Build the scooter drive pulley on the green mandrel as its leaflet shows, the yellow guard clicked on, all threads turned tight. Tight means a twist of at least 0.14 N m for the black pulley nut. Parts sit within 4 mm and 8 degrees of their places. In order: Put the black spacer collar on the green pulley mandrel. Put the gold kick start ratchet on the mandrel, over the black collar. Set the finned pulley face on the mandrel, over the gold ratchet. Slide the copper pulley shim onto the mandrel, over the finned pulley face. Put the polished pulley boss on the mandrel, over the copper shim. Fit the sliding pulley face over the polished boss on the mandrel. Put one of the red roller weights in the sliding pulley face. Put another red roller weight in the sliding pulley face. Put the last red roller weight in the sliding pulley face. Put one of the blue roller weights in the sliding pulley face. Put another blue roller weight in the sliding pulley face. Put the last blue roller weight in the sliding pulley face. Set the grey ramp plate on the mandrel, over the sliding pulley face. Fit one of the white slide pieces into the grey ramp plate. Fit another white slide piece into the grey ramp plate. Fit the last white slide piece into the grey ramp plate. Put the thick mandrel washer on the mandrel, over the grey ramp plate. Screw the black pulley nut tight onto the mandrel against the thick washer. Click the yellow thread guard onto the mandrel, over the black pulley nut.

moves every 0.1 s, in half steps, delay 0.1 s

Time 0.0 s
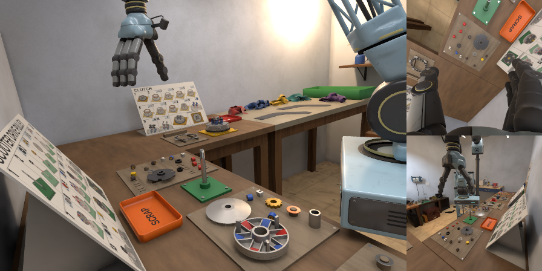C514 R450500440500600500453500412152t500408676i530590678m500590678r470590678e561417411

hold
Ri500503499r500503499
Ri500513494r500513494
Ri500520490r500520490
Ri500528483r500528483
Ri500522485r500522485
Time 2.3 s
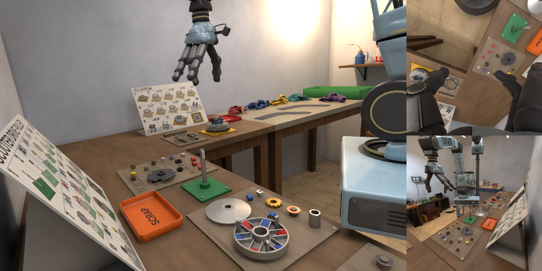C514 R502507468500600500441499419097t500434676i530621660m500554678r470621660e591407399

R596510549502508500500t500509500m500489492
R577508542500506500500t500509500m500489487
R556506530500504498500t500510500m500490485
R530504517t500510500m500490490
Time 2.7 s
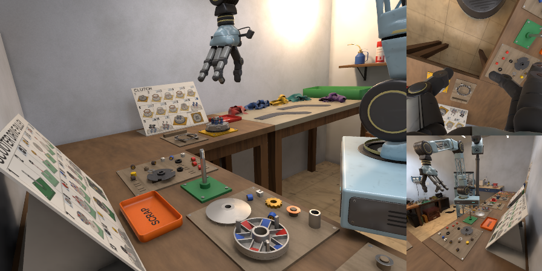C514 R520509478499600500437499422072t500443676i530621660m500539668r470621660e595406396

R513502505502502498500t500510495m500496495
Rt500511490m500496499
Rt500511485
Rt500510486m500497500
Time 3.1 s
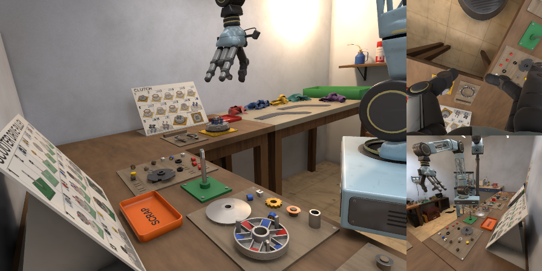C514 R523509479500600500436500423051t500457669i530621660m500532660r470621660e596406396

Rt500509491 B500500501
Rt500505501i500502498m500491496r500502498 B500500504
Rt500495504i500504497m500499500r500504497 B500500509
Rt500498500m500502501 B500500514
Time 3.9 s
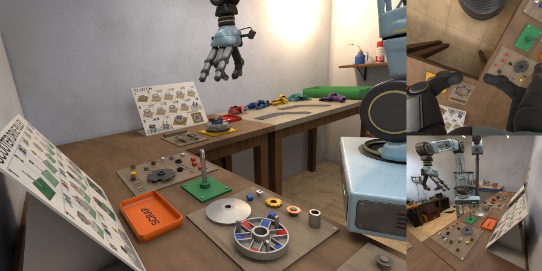C514 R516509472500600500442500419039t500466658i530624657m500529660r470624657e594406394

B500500536
B500500540
B500500544
B500500548
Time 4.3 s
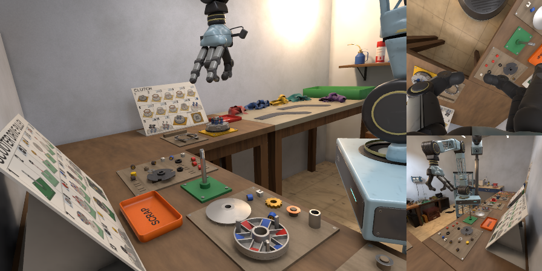C514 R506509461500600500451500413037t500468658i530625657m500529660r470625657e592406391

R500500498 B500500551
B500500555
B500500559
B500500562
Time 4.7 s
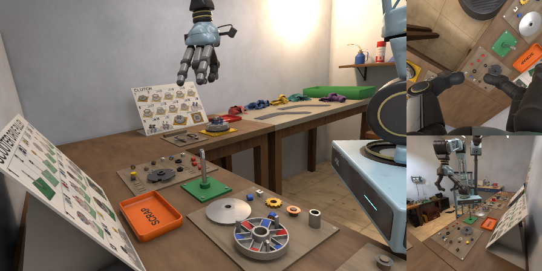C514 R495509442500600500465500406037t500468658i530625657m500529660r470625657e590406387

B500500565
B500500568
B500500570
B500500573
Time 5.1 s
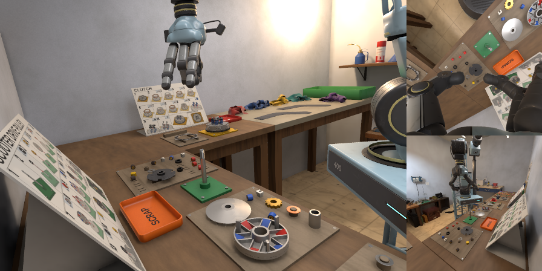C514 R484509417500600501484501401037t500468658i530625657m500529660r470625657e589406381

B500500575
B500500578
B500500579
R500500498 B500500581
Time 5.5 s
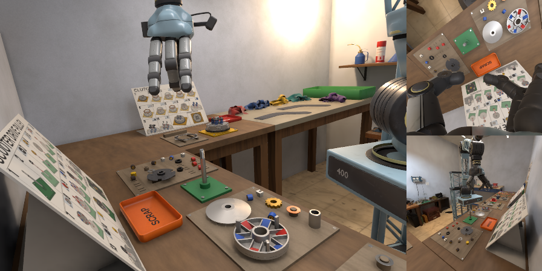C514 R479509386500600501506501400037t500468658i530625657m500529660r470625657e589406374

B500500582
B500500583
B500500584
B500500585
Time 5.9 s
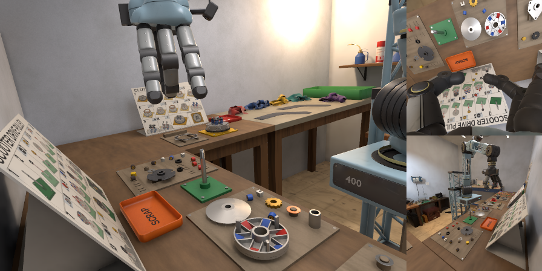C514 R481509352500600501530501405037t500468658i530625657m500529660r470625657e590406367

B500500585
B500500585
B500500585
B500500585
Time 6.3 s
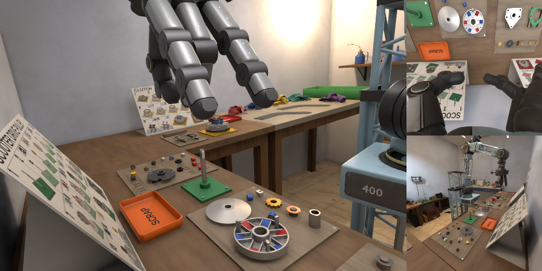C514 R491509318500600500553501415037t500468658i530625657m500529660r470625657e594406360

B500500584
B500500583
B500500582
B500500580
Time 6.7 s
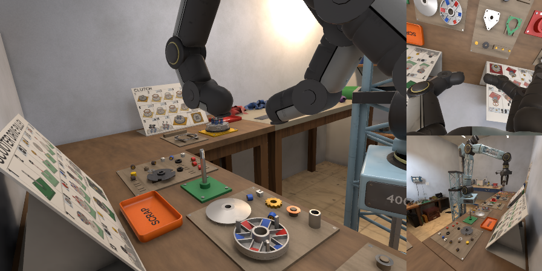C514 R509509289500600500572501430037t500468658i530625657m500529660r470625657e598406355

B500500579
B500500577
B500500575
B500500573
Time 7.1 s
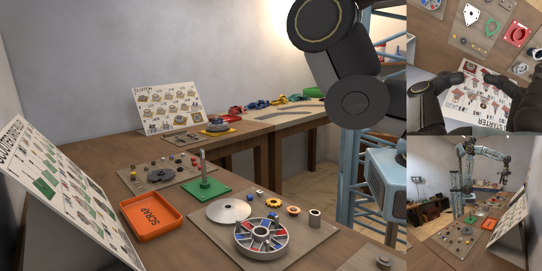C514 R533509266499600500586501449037t500468658i530625657m500529660r470625657e604406351

B500500570
B500500567
R498500502 B500500564
B500500562
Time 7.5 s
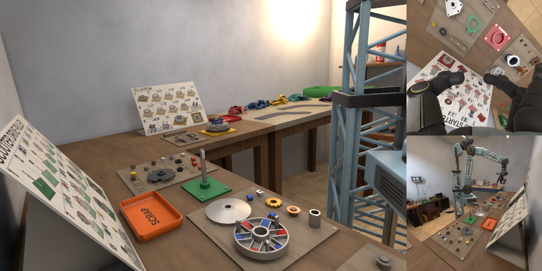C514 R557509251499600500594501467037t500468658i530625657m500529660r470625657e609406348

B500500559
B500500555
B500500551
B500500547
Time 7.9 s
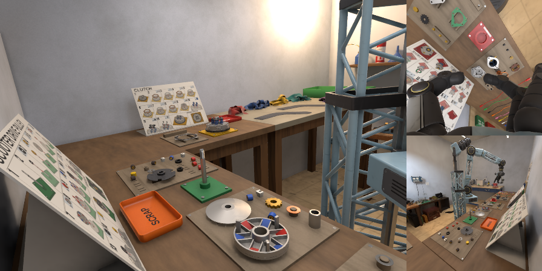C514 R576509243499600500598501482037t500468658i530625657m500529660r470625657e613406347

B500500543
B500500539
B500500535
R498500500 B500500531
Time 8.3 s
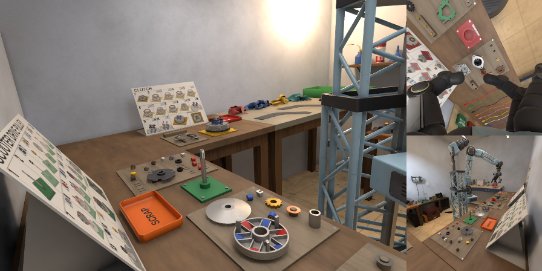C514 R594509239499600500600501495037t500468658i530625657m500529660r470625657e617406347

B500500527
B500500522
B500500518
R498500500 B500500513
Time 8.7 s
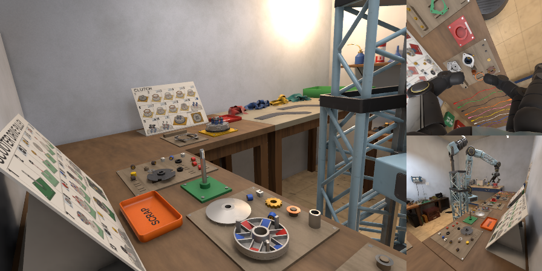C514 R606509237499600500600501503037t500468658i530625657m500529660r470625657e620406347

B500500509
hold
B498500498
B495500489
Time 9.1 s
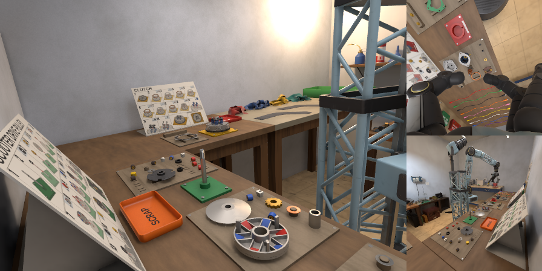C514 R609509237499600500600501506037t500468658i530625657m500529660r470625657e620406347

B491500480
B487500472
R498498500 B483501464
B479501456
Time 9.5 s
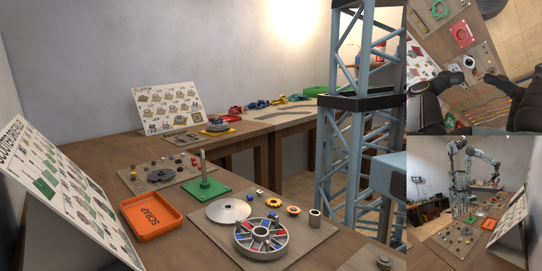C514 R599509242499600500600501500037t500468658i530625657m500529660r470625657e617406352

B476501450
B473501444
R498500500 B470502437
B467502431
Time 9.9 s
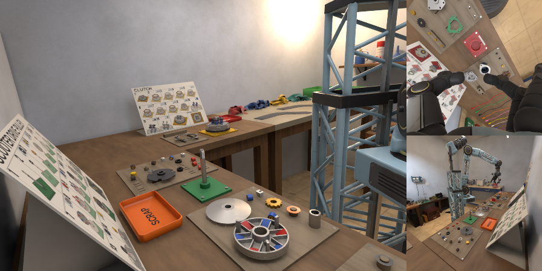C514 R577509257499600500599501484037t500468658i530625657m500529660r470625657e611406364

R498500502 B465502428
B463502426
B462503422
B461503420
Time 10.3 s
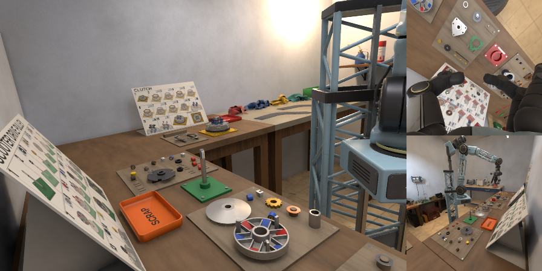C514 R550509284500600500593500463037t500468658i530625657m500529660r470625657e606406381

B461503421
B462503422
B463503422
B463503425
